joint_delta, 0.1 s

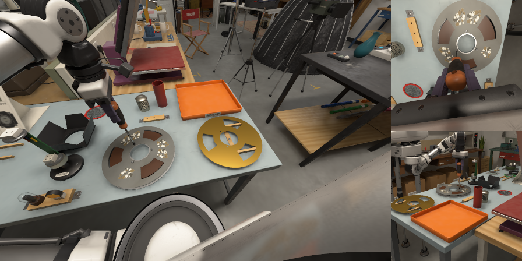R joints -79 115 64 112 57 102 48, 609 95 182, 1 1 -100, -100 1 -1, 31. Torso joints 525. Base. Camera 241 -28 454, 61 -23 -76, -36 -93 0

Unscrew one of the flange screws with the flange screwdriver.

R497495503508501492209490 B500500500
